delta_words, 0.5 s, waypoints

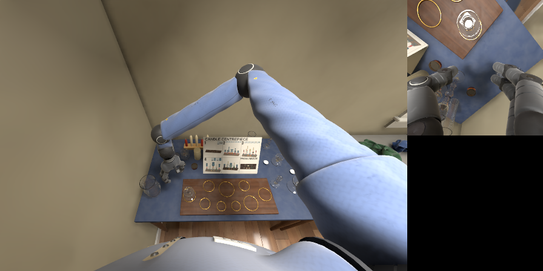R -185 801 401, 0 100 -1, -79 0 -61, 75, tips 0 -49 176, 15 48 178, -15 48 178. Base. Camera 988, 0 74 68, 100 0 0

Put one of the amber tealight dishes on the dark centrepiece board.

R left 96 up 9 away 78 cw 2 close 1t500499500m500500500 B500500500
